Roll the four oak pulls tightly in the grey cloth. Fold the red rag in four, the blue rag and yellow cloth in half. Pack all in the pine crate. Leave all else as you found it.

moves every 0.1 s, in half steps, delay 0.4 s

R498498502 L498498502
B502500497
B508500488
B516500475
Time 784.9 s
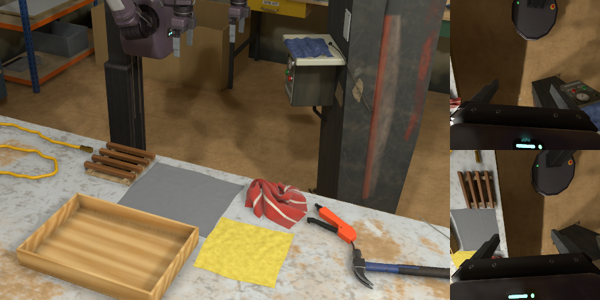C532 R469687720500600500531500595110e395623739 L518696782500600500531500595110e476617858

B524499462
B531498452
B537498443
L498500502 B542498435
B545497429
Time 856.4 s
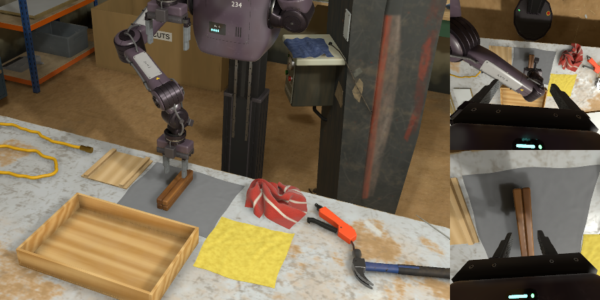C532 R468759628500600500593500463052e428670686 L462656649500600500592500462110e541577685

R504500504
hold
R502500502
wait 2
R500494502e504496500 L502494502e495496494
R500480502e502482500 L502482502e495484494
R502464502e502466498 L502466504e496470496
R502454502e502458498 L502454504e496462498
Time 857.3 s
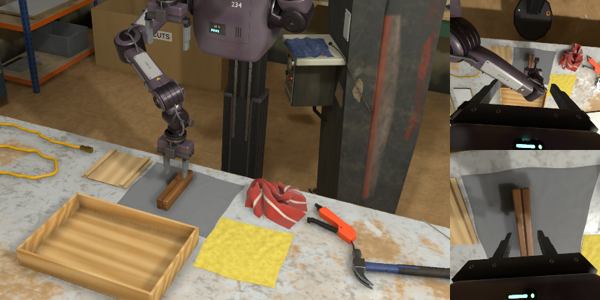C532 R469759628500600500593500463052e428670686 L462656649500600500592500462110e541577685

R502452504e502458498 L502452504e496460498
R502458502e504460498 L502460502e493462495
R502474502e506470497 L502474500e493472493
hold
hold
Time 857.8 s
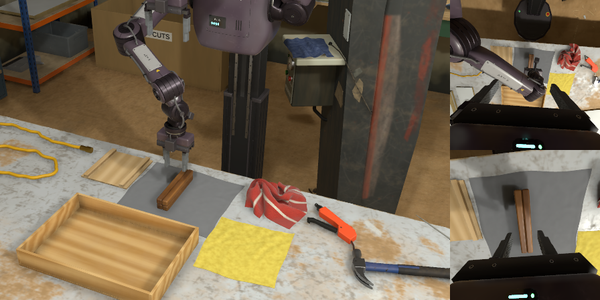C532 R469750628500600500593500463052e428662686 L462646649500600500592500462110e541568686

R500498502
hold
hold
B501498502
B504491512
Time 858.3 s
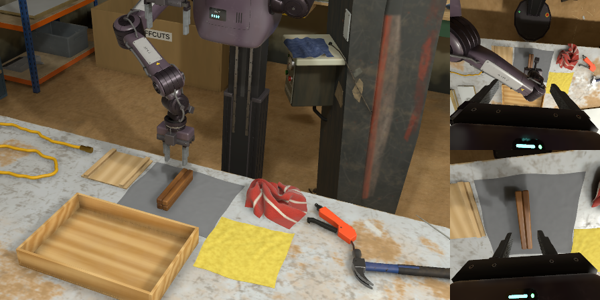C532 R469747628500600500593500463052e428658686 L462643648500600500592500462110e541565685

B508479528
B513467544
B518458556
B521451564
B522449568
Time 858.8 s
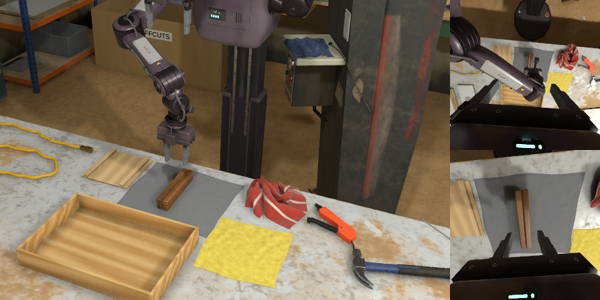C532 R470746626499600500594501466052e426658682 L463643646500600500594500465110e538565686

B522450567
B521454562
B517461554
B513471541
B508482525
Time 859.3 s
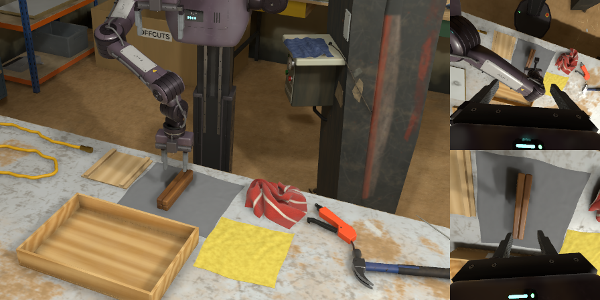C532 R469747616500600500599500487052e417658665 L457644634501600500599499486110e526565689

B503493510
hold
hold
hold
hold
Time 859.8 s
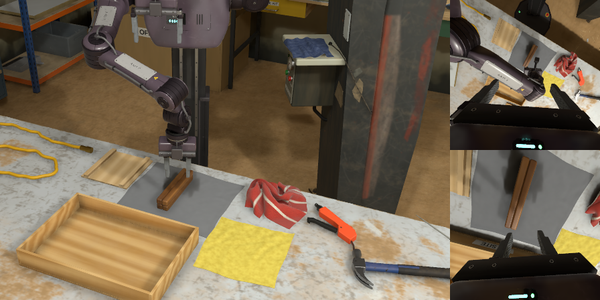C532 R472747609500600500600500503052e412658646 L457643624500600500600500502110e516564690

L496502498
hold
hold
hold
hold
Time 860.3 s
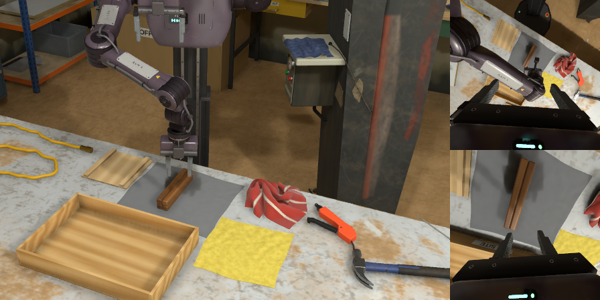C532 R472747609500600500600500503052e412658646 L458643625500600500600500502110e516565690

hold
R498500502500498500500
R496500500500494500500
R494500501500488500500
R490500501500482500500
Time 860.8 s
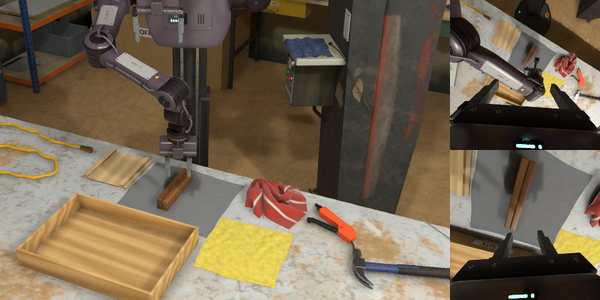C532 R472746609500600500600500503052e412658646 L458643625500600500600500502110e516564690

R488502501500476500500
R484504502498470500500
R482504500498466500500e488506503
R478506501500460500500
R474508503500456500500
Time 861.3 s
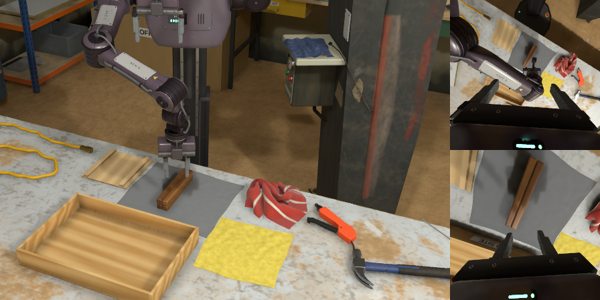C532 R470747609500600500599500514052e411658646 L458643625500600500600500502110e516565690

R474506501498452500500
R472506501498446502500e482502504
R470506503500442502500e481504506
R468508506500440500500e478502505
R468508506500438500500e476500505
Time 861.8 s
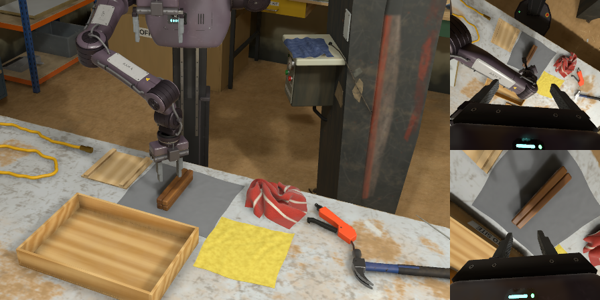C532 R464749608500600499585500553052e405657647 L458643625500600500600500502110e516564690

R466508506500436502500e477500507
R466508506500434502500e477498507
R465508508500434500500e475498507
R465508508500434500500e473498509
R467508510500432502500e477498509
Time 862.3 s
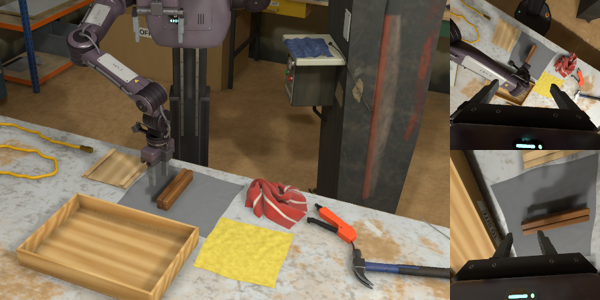C532 R456752609500600499547501588052e399658648 L458643625500600500600500502110e516565690

R469508512500434502500e479498508
R469506510500436500500e477498509
R469506512500438500500e475498511
R471504513500440500500e477498511
R473504513500444500500e481498508
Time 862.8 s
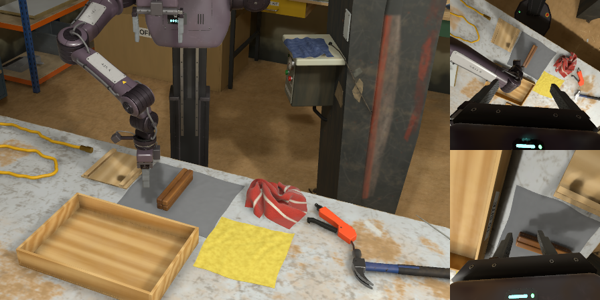C532 R445755611499600499479501598052e390657651 L458643625500600500600500502110e516565690

R475506511500448500500e487498506
R477504511500452500500e485498508
R481502512500456500500e487500508
R483502512500462500500e491500505
R485502510500466500500e493500505
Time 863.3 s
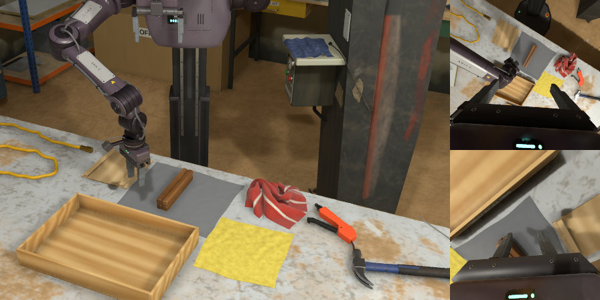C532 R437757614500600499431500572052e383656654 L458643625500600500600500502110e516565690

R489500507500472500500e493500505
R491500507500480500500
R495500507500484500500
R498500504500490500500
hold
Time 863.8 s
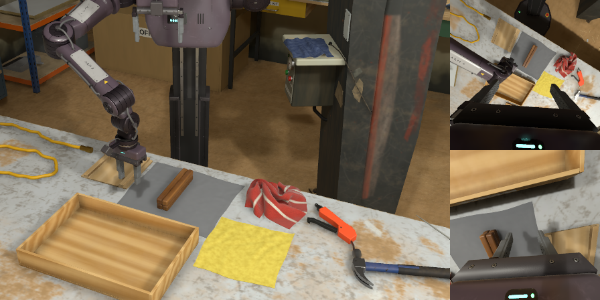C532 R432757616500600500410500544052e379656656 L458643625500600500600500502110e516564690

R500498502
hold
hold
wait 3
R502498502
hold
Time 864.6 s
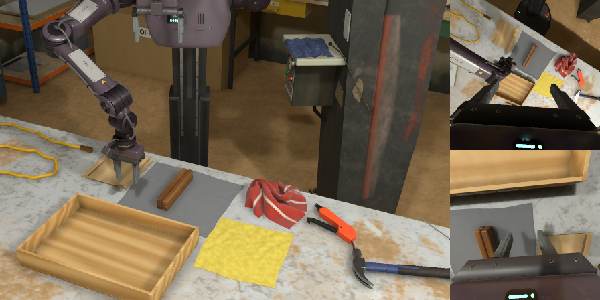C532 R431758616500600500407500537052e378655657 L458643625500600500600500502110e516564690

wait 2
L502502504500498500500
L500512502500494500500
L496524502502488502500
R502498502 L492534503504480502500
L490544503504474502500
L489556505504470502500
L487566510506464501500
L485574514506458499500
L482582518508452499500e486536451
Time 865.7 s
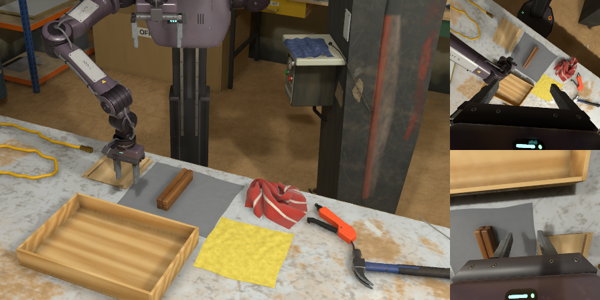C532 R431758616500600500407500537052e378655657 L457648625500600502599500511110e515566687

L479590527510448499500
L478594533510444497500
L479598541510442497500
L479598549509438495500
L478596557511436493500
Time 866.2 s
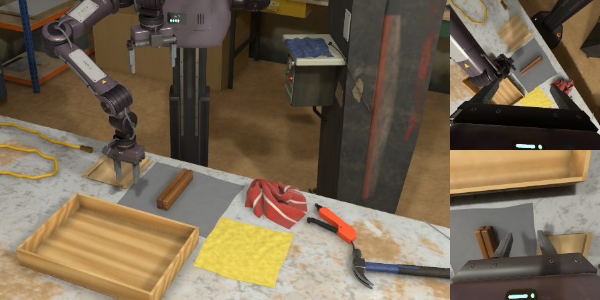C532 R431758616500600500407500537052e378655657 L451670628498600509586497551110e513576672

L475596563511434493500
L474594555507432495500
L476586537504434498500e503588453
L478580521500436500500e509598455
L485578512498436498500e508598463
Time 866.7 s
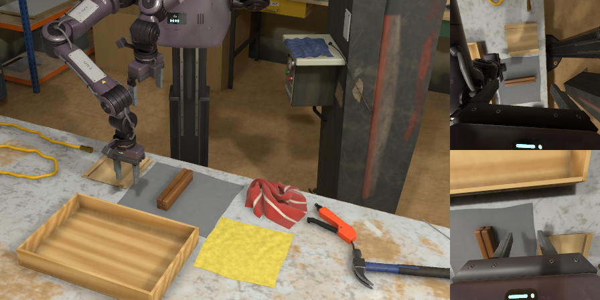C532 R431758616500600500407500537052e378655657 L445695639496599517549487586110e512589660

L493578509498436496500e505594473
L501576510497438494500e506594481
L507572511495440493500e510596485
L512568515495442493500e509594493
L516566518497446492500e506588499
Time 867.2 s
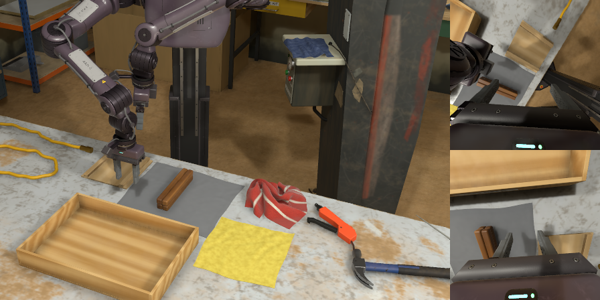C532 R431758616500600500407500537052e378655657 L438719648488598516489483598110e512613648

L520562520497452492500e507582505
L523556522497456490500e507574509
L523550524497460490500e506568513
L523544526497464492500e506560513
L521538526497470492500e506552515
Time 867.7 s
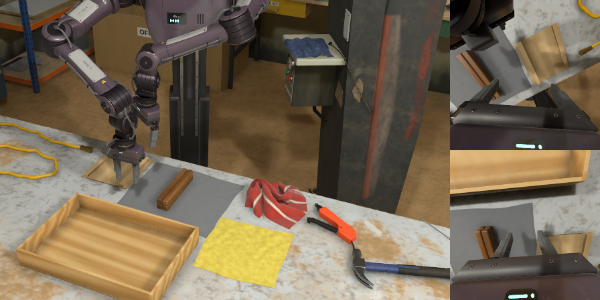C532 R431758616500600500407500537052e378656657 L440739651489599506437488576110e515638645

L521532522497476492500e504546516
L516524518499480494500e502538514
L514518515500484496500e501526510
L512514513498490498500e501516506
L507506509498494498500e500510504
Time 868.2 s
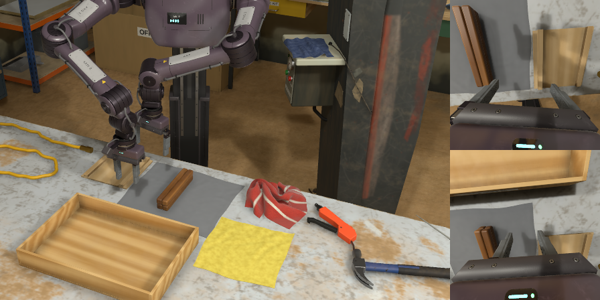C532 R431758616500600500407500537052e378655657 L446753657496600501413496548110e516656649

hold
L500498502
hold
L502500502
hold
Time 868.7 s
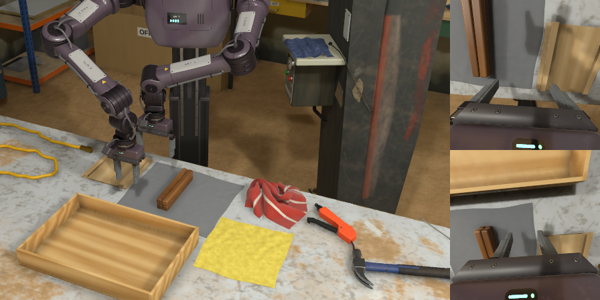C532 R431758616500600500407500537052e378656657 L449758660500600500407500536110e517663651

hold
L504498504
hold
hold
hold
R502506502500500500496 L502506502500500500496
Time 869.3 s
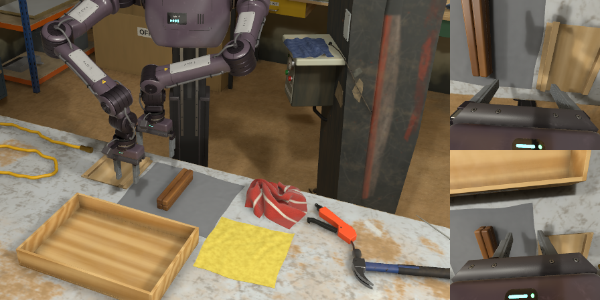C532 R431758616500600500407500537052e378655657 L449758660500600500407500536110e517663651

R502514502 L502512504
R502516502 L502516504
R502516502500498502500 L502516502
R504516504 L502518500
R504516502 L504518502500502502496
R502516502 L504516502
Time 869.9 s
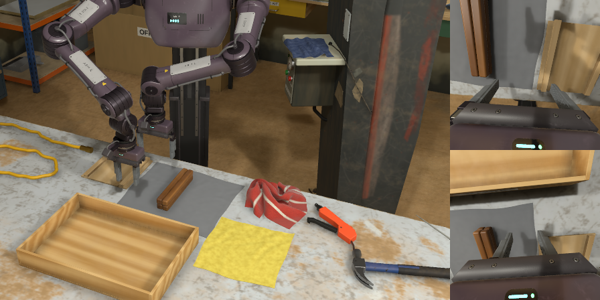C532 R431760616500600500407500537052e379656657 L449760660500600500407500536110e517664652

R502516502 L502516502500500500496
R502516502 L502516502
R504516502 L502516502500500500496
R502516502 L502516502
R502514502 L502514502500500500496
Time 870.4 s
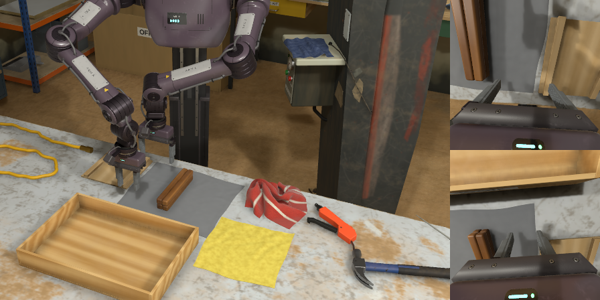C532 R431765616500600500407500536048e381659656 L450765660500600500407500537098e517666653

R502508502 L502508502
R502502502 L502502502498500502496
hold
L502498502500500500496
hold
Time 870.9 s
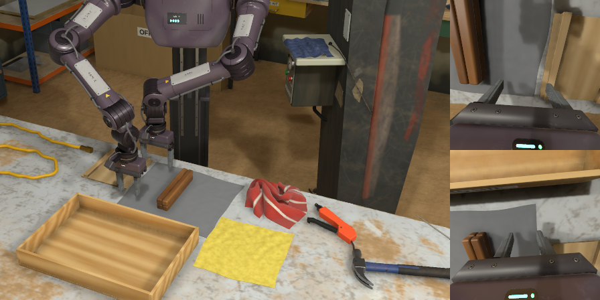C532 R432770616500600500407500536048e383661656 L450770660500600501407500537090e516668654

L502498502500500500496
hold
L502500500500500500496
hold
L502498502500500500496
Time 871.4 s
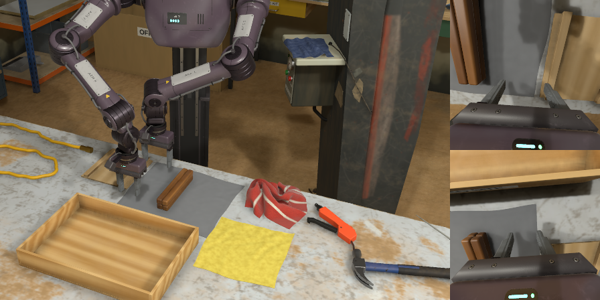C532 R432770616500600500407500536048e383661656 L450770660500600500407500537078e516668654

hold
L500498502500500500496
hold
L502500504500500500496
hold
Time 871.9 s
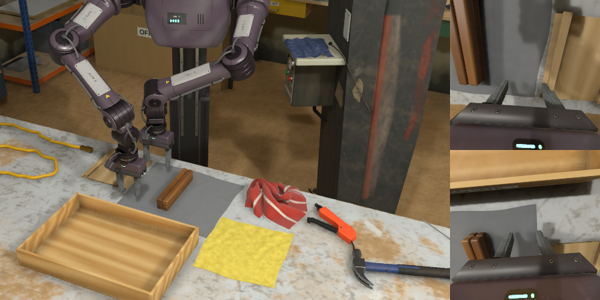C532 R432770616500600500407500536048e383661656 L450770660500600500407500537070e516668654

L502498502498500500496
hold
L502498502500500500496
hold
L500498502500500500496
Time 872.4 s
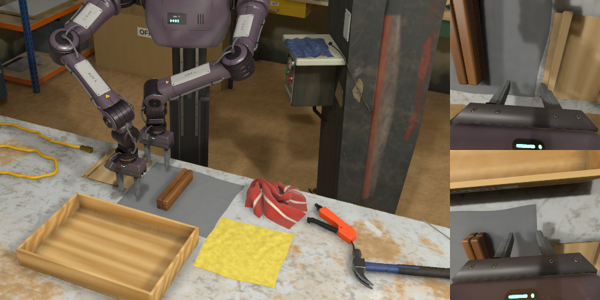C532 R432770616500600500407500536048e383661656 L450770660500600500407500537058e516668654

hold
hold
L502500502
hold
hold
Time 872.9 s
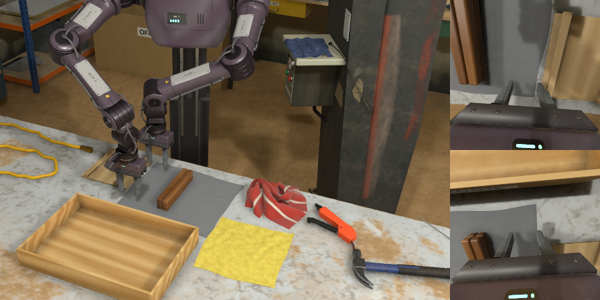C532 R432770616500600500407500536048e383661656 L449770660500600500407500537050e516668654

L502498502500500502497
L502498502500500502497
hold
hold
hold
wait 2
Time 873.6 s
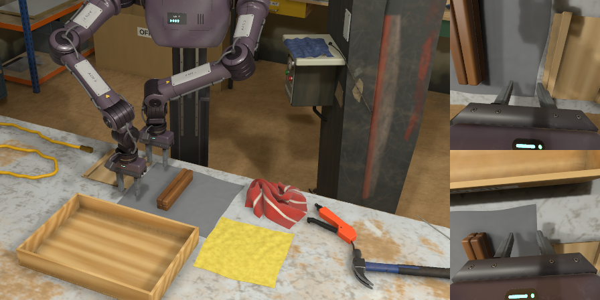C532 R432770616500600500407500536048e383661656 L450770660499600500407499537050e517668654

R502510502 L502512502
R502524504 L502524502
R500530504 L500528504
R500526502 L500526504
R502518502 L502520502
R502510502 L500510502
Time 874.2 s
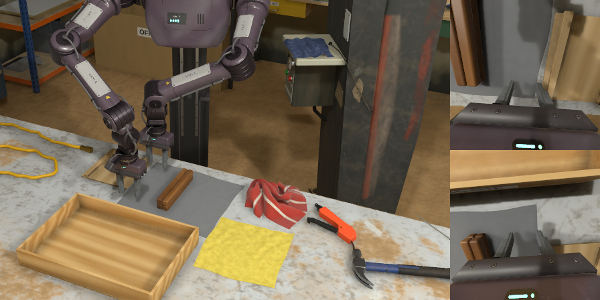C532 R432772616500600500407500536048e384663656 L450772660500600500407499537047e516669655

L500504504
L502500502
hold
R500498502
hold
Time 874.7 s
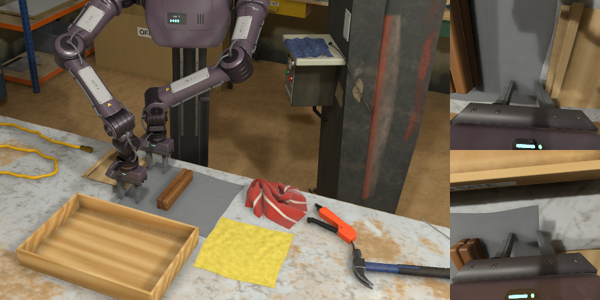C532 R432777616500600500407500536048e386665656 L449777660499600500407499537047e515672656

R500500502 L502502502
R502502502 L502504502
R502502504
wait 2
R500500502500500500497 L502502504500500500496
hold
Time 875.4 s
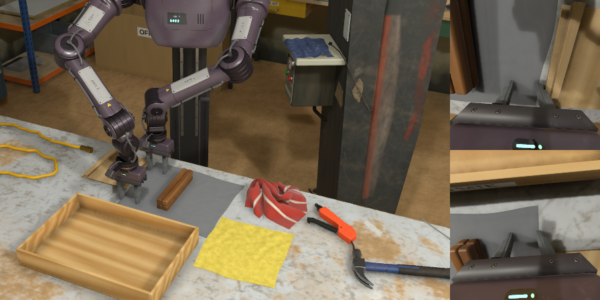C532 R432777616500600500407500536048e386665656 L449777660499600500407499537047e515672656

hold
L502502502
hold
hold
hold
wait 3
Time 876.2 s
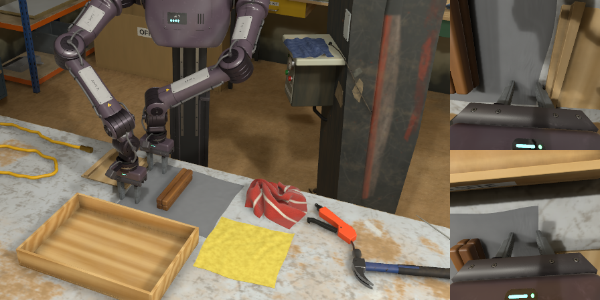C532 R432777616500600500407500536045e386665656 L449777660499600500407499537043e515672656

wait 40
R502500502500500500497 L502502502500500500497
R502500502500500500497
R504500502500500500506 L504502502500500500506
L506502501
R504500502500500500496 L506502501500500500496
R506500501 L506502501
R506500501500500500496 L506502501500500500496
L506502499
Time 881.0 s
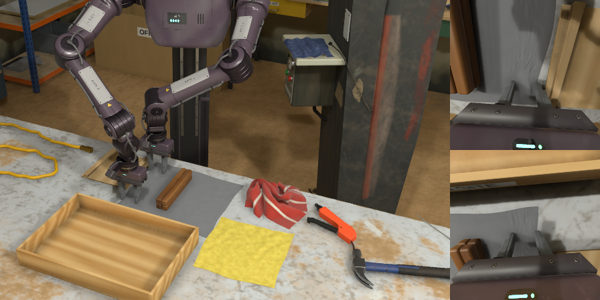C532 R432777616500600500407500536041e386665656 L450777660499600500407499537039e515672656

R504500502500500500496 L506502499500500500497
R506500499 L506502499
R506500499500500500497 L506502501500500498497
L508502501
R504500502498500500497 L506502501500500500497
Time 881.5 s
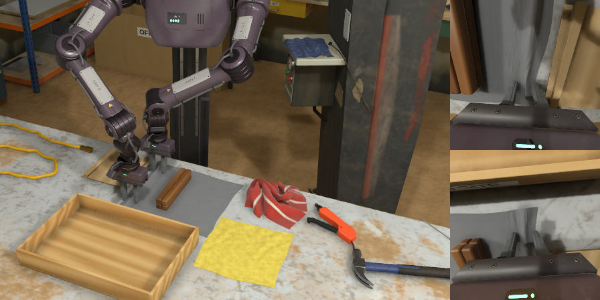C532 R433777616500600500407500536029e387665656 L450777660499600500407499537028e516672656

R504500502 L506502499
R504500502500500500497 L506502499500500500497
R506500499 L508502501
R506500499500500500496 L508502501500500500497
hold
